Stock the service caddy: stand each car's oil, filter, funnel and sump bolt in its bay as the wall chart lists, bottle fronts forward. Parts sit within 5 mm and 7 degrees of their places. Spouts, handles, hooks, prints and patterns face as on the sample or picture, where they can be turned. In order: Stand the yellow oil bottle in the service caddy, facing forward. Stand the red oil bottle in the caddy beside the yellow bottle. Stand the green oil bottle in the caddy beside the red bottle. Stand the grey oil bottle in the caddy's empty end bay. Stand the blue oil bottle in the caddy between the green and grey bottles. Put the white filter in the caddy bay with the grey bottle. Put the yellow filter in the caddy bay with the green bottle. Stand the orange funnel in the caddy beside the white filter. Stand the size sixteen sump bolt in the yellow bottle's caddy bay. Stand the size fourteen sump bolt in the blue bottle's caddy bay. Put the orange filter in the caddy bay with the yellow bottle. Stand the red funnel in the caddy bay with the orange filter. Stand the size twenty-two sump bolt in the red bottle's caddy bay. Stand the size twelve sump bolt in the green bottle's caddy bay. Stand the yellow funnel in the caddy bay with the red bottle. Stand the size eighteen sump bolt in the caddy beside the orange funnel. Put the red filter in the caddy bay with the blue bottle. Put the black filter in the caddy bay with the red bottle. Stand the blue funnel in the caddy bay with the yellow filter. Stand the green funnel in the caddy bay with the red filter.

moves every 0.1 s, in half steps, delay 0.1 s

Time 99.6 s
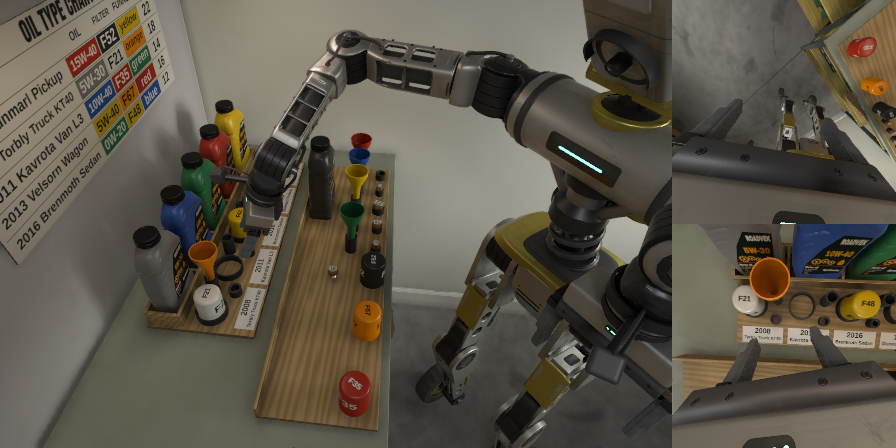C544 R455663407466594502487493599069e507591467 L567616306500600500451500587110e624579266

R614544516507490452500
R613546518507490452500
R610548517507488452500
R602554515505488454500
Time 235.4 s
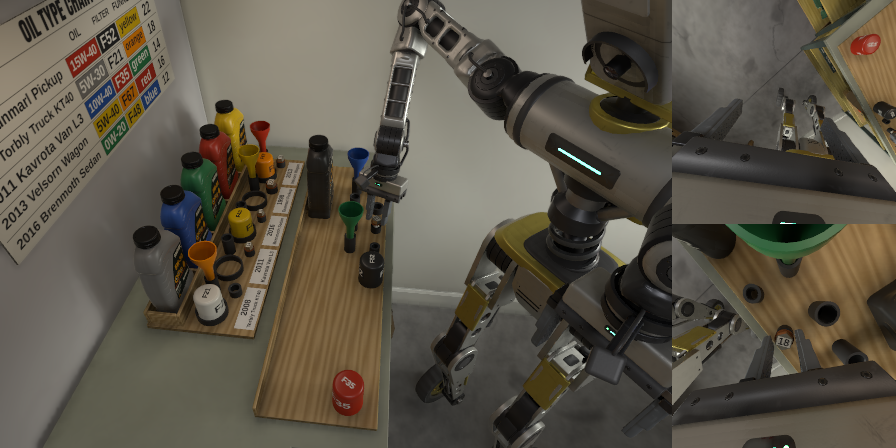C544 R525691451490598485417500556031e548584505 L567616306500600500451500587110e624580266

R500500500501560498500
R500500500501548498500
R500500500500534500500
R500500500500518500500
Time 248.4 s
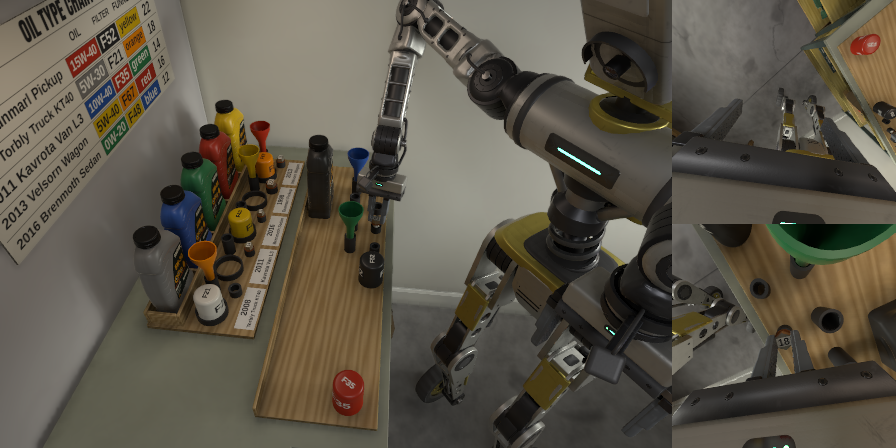C544 R525691451494599484407500537020e547583505 L567616306500600500451500587110e624580266

hold
R500494500500504500500
hold
hold
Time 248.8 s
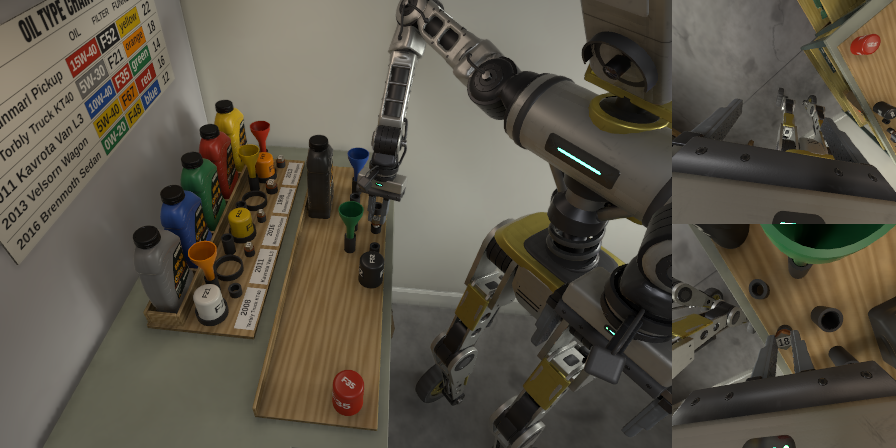C544 R525691451494599484408500539020e547583505 L567616306500600500451500587110e624580266

R500494500500492500500
R500494500499482502500
R500494500499476502500
R500494500500478500500
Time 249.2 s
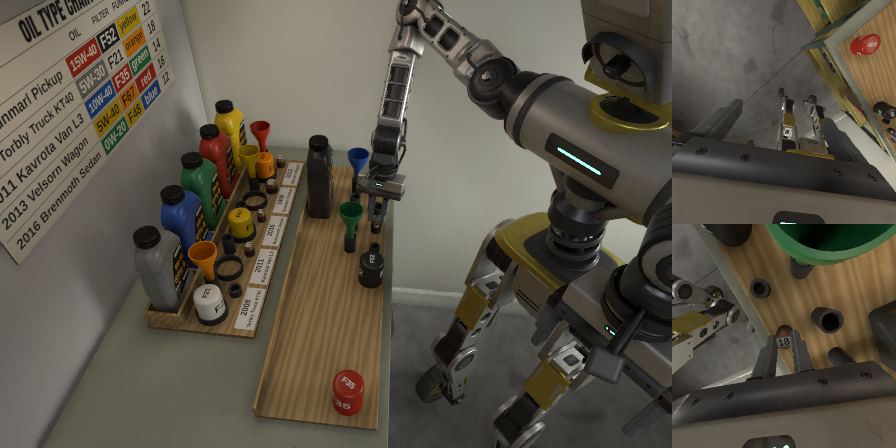C544 R525691451494599484406500535020e547583505 L567616306500600500451500587110e624580266

R500494500500492500500
R500494500499510502500
R500494500499520502500
R500494500500526500500
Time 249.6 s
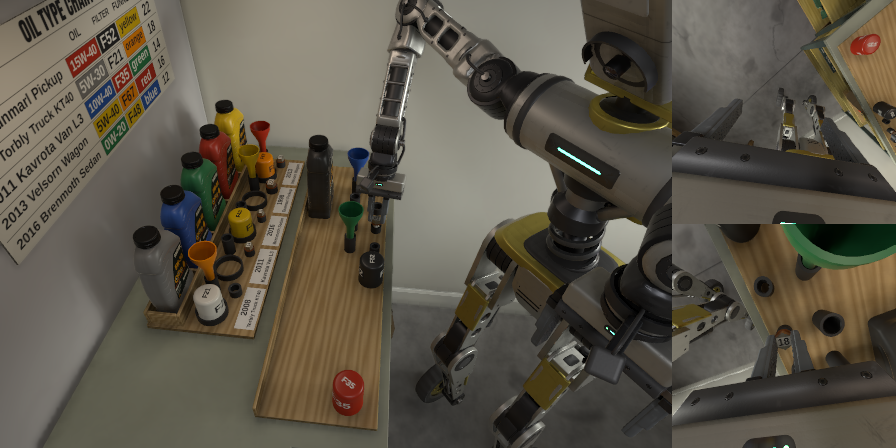C544 R525690451495599484405500531021e547582505 L567616306500600500451500587110e624580266

R500494500501528498500
R500494500500524500500e511500505
R500494500500508500500
R500494500500490500500
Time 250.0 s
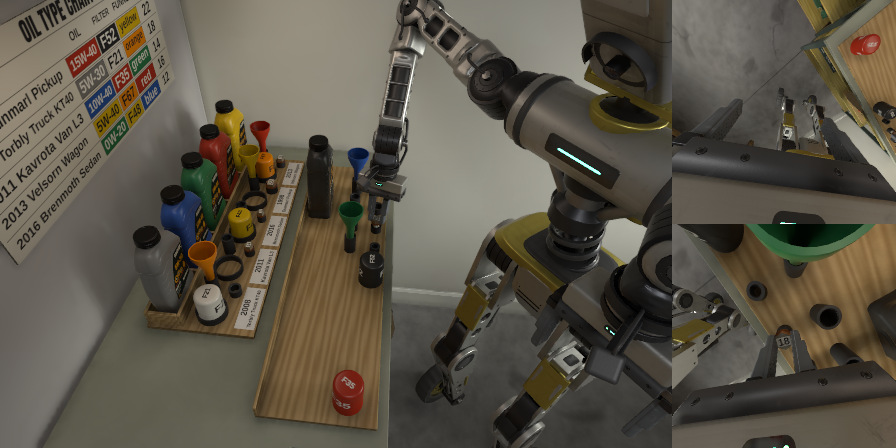C544 R525690451492599485411500545021e548583505 L567616306500600500451500587110e624580266

R500494500500480500500
R500494500499474502500
R500494500499472502500
R500494500500474500500
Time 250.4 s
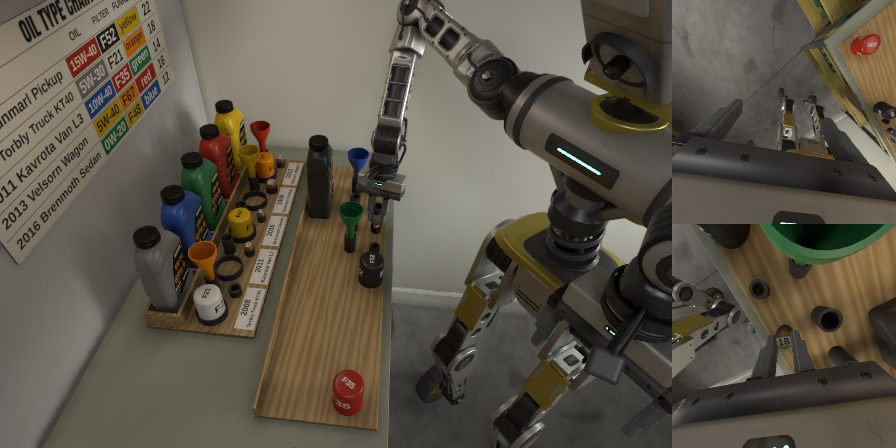C544 R525690451494599484407500536021e548583505 L567616306500600500451500587110e624580266

R500494500500490500500
R500494500499510502500
R499494502500520500500
R500494500500522500500
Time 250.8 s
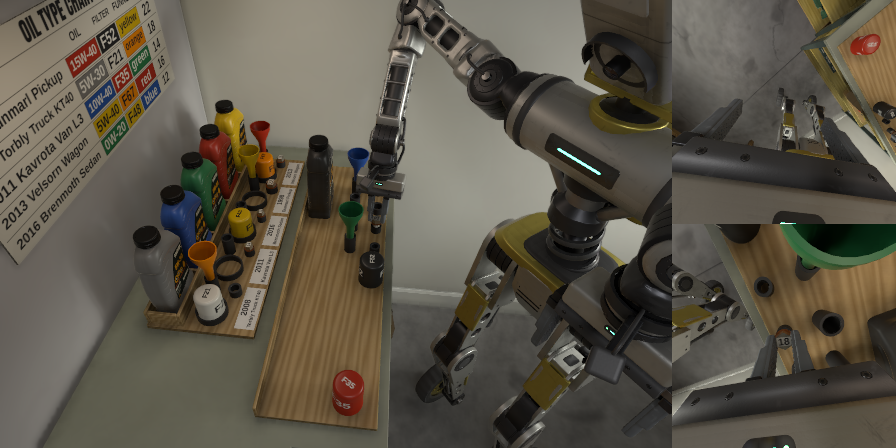C544 R525690451495598483405500532021e548582505 L567616306500600500451500587110e624580266

R500494500500526500500
R500494500500524500500
R500494500500508500500
R500494500500490500500
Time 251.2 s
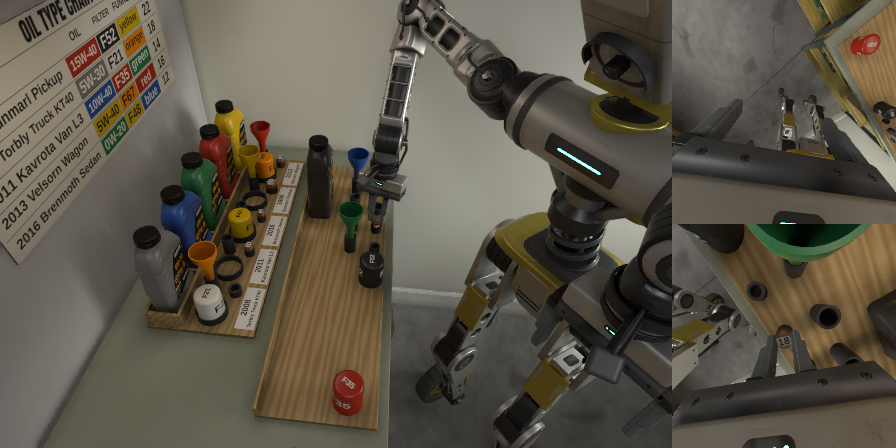C544 R525690451492598484411500545021e548583505 L567616306500600500451500587110e624580266

R500494500500480500500
R500494500500474500500
R500496500499472502500
R500496500499474502500
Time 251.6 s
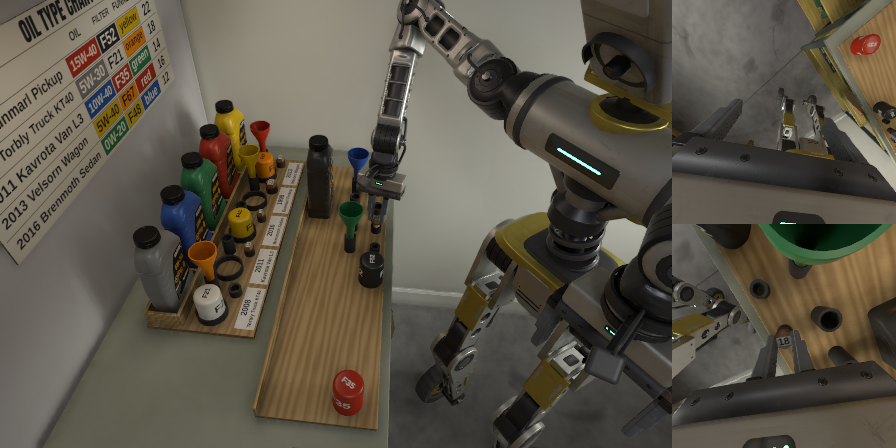C544 R525690451495599484407501536021e548582505 L567616306500600500451500587110e624580266

R500496500501490502500
R500496500502510501500
R500496500500520500500
R500496500500524500500
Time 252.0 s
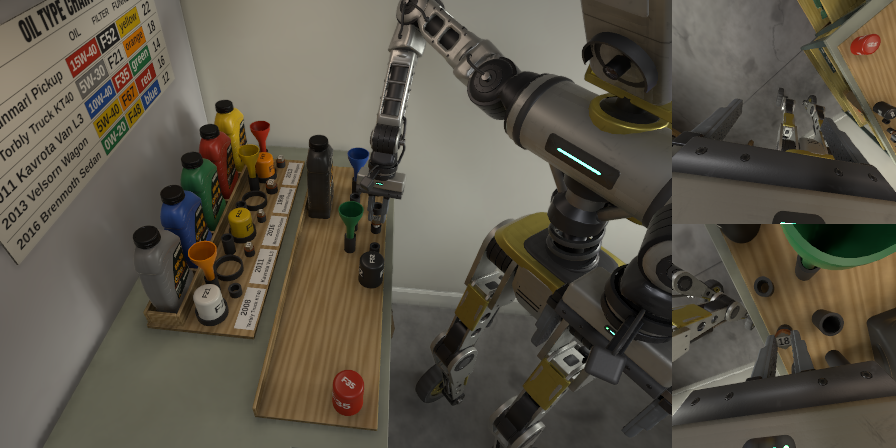C544 R525690451495599484406500533021e547582505 L567616306500600500451500587110e624580266

R500496500500528500500
R500496500500526500500
R500496500500512500500
R499496502500496500500
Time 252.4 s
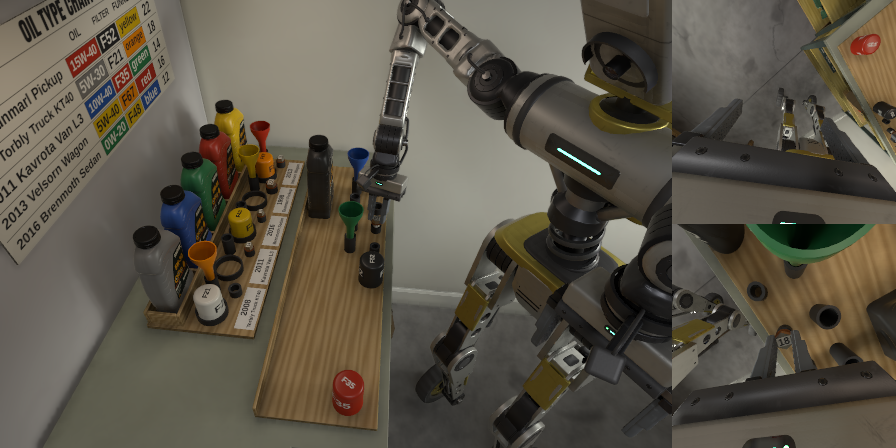C544 R525690451492599485411500546021e548583505 L567616306500600500451500587110e624580266

R500496500500486500500
R500496500500484500500
R500496500500488500500
hold
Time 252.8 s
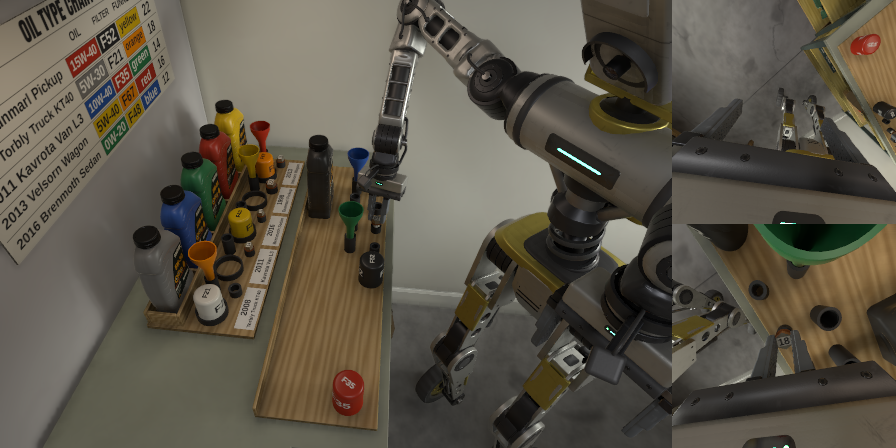C544 R525690451493599484408500540020e548582505 L567616306500600500451500587110e624580266

hold
R500498500
hold
R500500500
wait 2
R500500500500500500511
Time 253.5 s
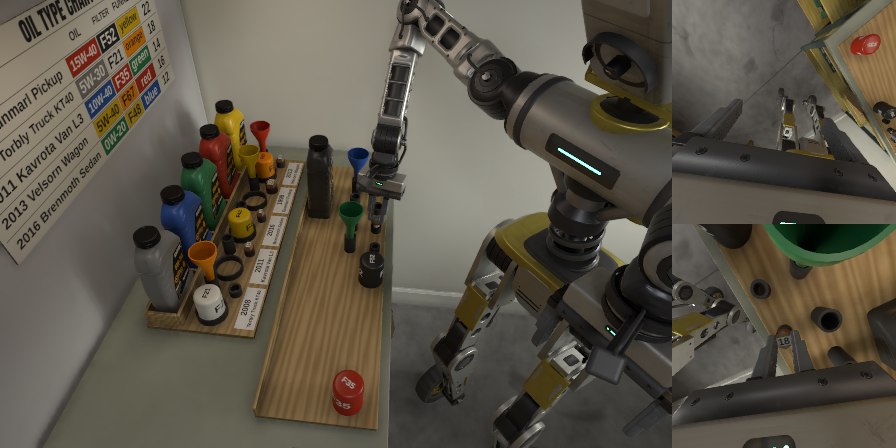C544 R525690451494599484407500537020e547582505 L567616306500600500451500587110e624580266

hold
hold
hold
R500502500
R500504500500502500500
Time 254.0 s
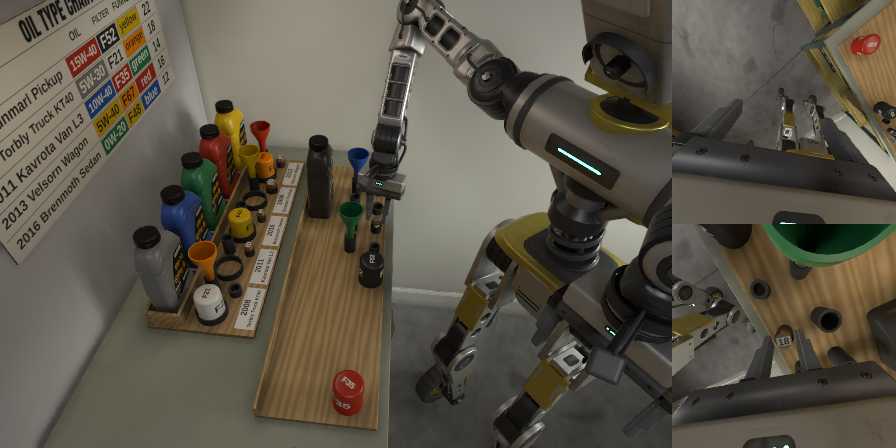C544 R525690451494599484407500537031e547582505 L567616306500600500451500587110e624580266

R502506501500504500500
hold
hold
hold
R500500500500500500469
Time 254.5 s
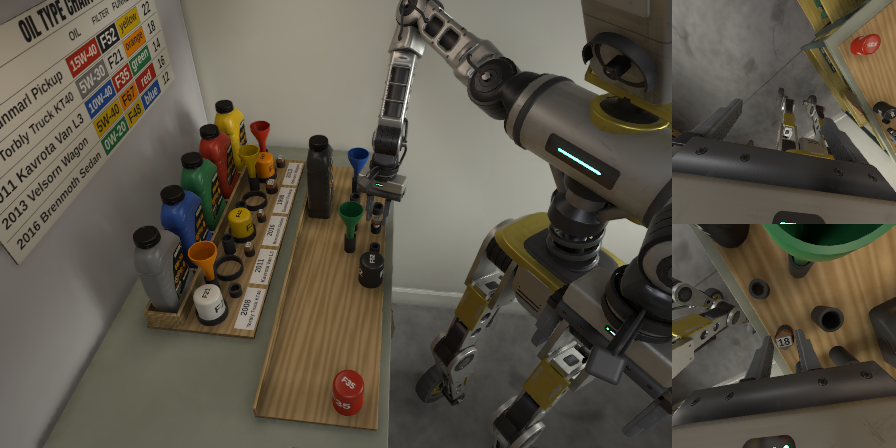C544 R525691451493599484408500539031e547583505 L567616306500600500451500587110e624580266

hold
hold
R500502500
R500500500500494500500
